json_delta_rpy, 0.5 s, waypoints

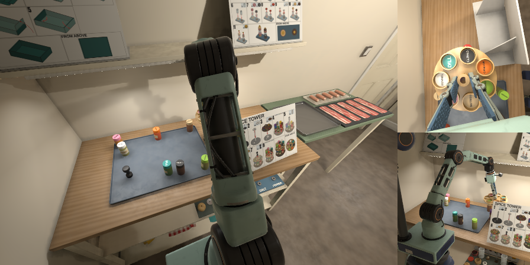R 615 -201 1107, 4 -25 -97, -98 -18 0, 31. Base. Head -20 43. Camera -2 106 1577, 69 -25 -68, -35 -94 0

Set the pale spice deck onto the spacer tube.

{"arm": {"position": {"x": -1.6, "y": -50.6, "z": -16.0}, "rotation": {"roll": -0.1, "pitch": -0.2, "yaw": 0.0}, "grip": 0.16}, "base": {"forward": 0.0, "left": -0.2, "turn_left": 0.0}, "head": {"pan": 0.1, "tilt": 0.0}}
